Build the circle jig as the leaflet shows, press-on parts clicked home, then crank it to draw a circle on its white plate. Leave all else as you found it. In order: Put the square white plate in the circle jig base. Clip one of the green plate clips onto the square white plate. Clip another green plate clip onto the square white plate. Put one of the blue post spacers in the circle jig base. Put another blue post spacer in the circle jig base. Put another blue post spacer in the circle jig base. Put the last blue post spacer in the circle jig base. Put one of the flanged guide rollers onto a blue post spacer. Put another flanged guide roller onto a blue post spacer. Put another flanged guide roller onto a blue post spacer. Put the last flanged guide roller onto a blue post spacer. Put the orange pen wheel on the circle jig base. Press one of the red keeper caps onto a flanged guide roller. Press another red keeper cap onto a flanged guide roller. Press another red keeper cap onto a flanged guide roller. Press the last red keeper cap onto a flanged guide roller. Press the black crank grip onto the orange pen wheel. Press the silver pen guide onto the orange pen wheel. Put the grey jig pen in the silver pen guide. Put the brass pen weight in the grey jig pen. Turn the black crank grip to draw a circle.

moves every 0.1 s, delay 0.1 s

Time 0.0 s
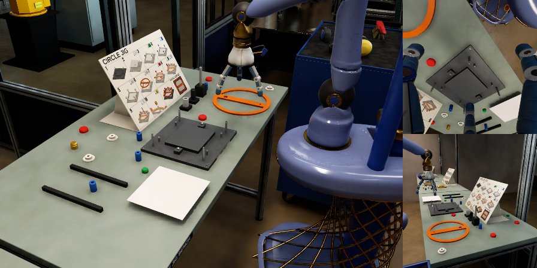C532 R535637553500600501490501401142t500418647i571541647m429541647e608547527

hold
B496501495
B487503482
B476507466
B465510452
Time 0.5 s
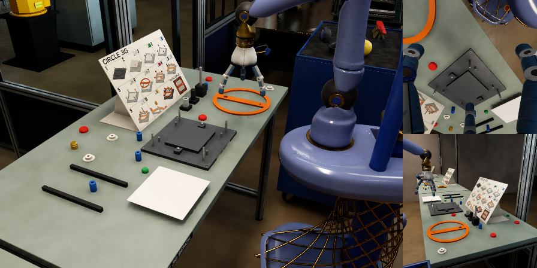C532 R540637555500600501486501401142t500418647i571541647m429541647e610547527

B458512442
B455514436
B454515435
B456513439
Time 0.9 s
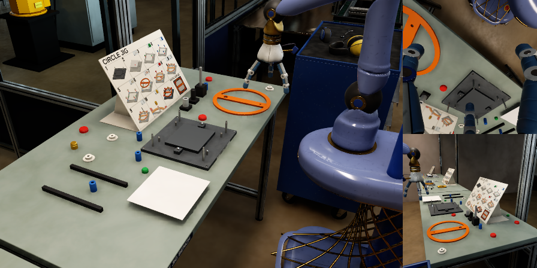C532 R565637562500600501468500405142t500418647i571541647m429541647e627547522

B464510450
B473508463
B485504479
hold
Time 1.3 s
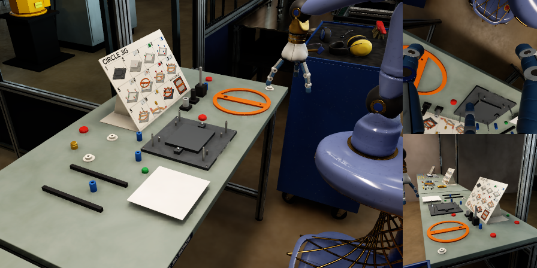C532 R584637564500600501456500410142t500418647i571541647m429541647e642547515

hold
hold
hold
hold
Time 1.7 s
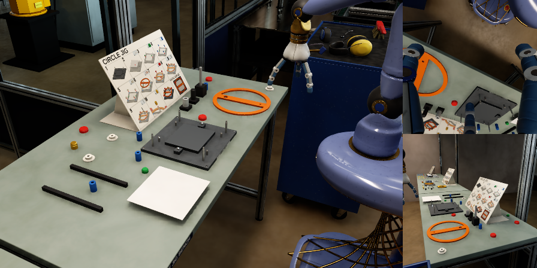C532 R585637565500600501455501411142t500418647i571541647m429541647e643547515

hold
R500499500
hold
Re502506498
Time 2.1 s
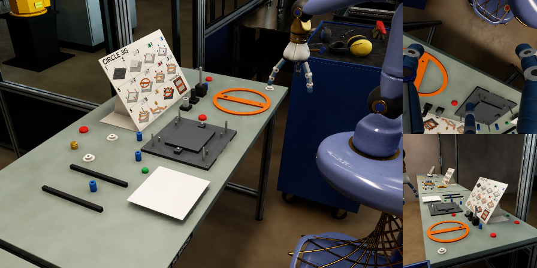C532 R585637565500600501455501411142t500418647i571541647m429541647e643547515

Re503511497
Re503513497
Re503514497
Re503516497
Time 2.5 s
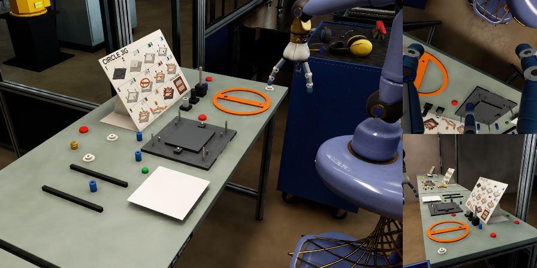C532 R585637565500600501455501411142t500418647i571541647m429541647e644551514

R500499500e503518497
Re503519497
Re502520498
Re502520498
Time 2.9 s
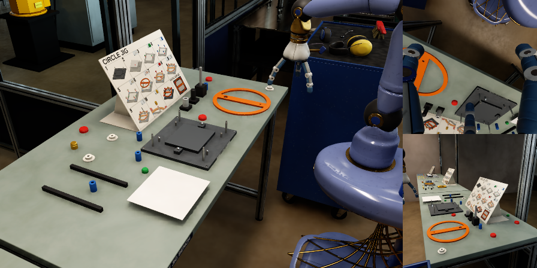C532 R585636565500600501455501411142t500418647i571541647m429541647e646559512

Re501520499
Re501520499
Re500520500
Re500520500
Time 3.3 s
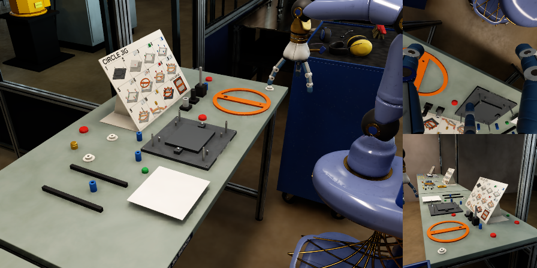C532 R585636565500600501455501411142t500418647i571541647m429541647e646568511

R500501500e500518500
Re499515501
Re499513501
Re499510501
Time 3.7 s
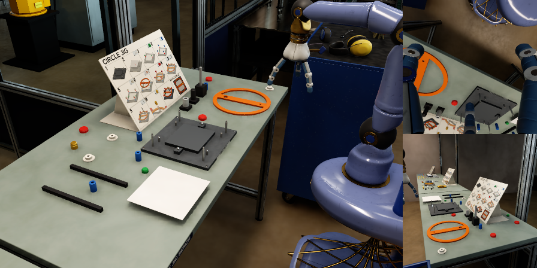C532 R585637565500600501455501411142t500418647i571541647m429541647e647576511

hold
R500501500e499504501
hold
hold
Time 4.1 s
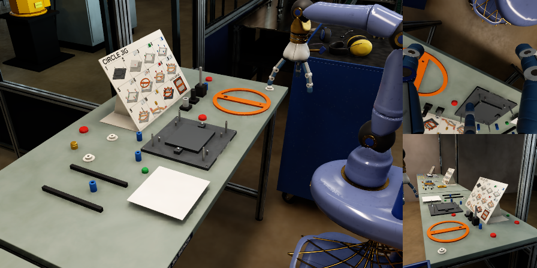C532 R585637565500600501455501411142t500418647i571541647m429541647e646579511

hold
hold
R493503488502495503500t500504500i496498500m504498500
R486506476503491506500t500510500i492495500m508495500
R484506471504490507500t500512500i490494500m510494500
